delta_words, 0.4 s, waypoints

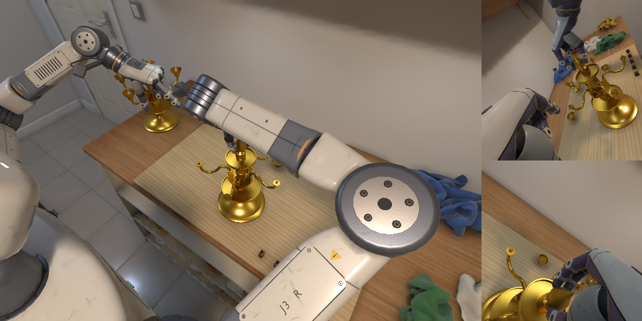R -8 468 483, -1 100 0, 64 1 77, 25, tips 16 28 124, 25 67 125, 6 68 125, -10 42 56, -22 42 51. L -226 437 611, 28 96 -6, -94 28 21, 64, tips 15 8 124, 15 -99 126, 6 -43 74, -10 -40 66, -22 -39 59. Base. Camera 1603, -1 74 67, 100 1 0

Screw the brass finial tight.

R right 2 near 1 cw 52 tipright 1 close 15t501519494i498491498m500490496r500499500l501499501 L right 1 tipaway 0 open 1t500500500i500498499m500500500r500500500l501500499 B500500500
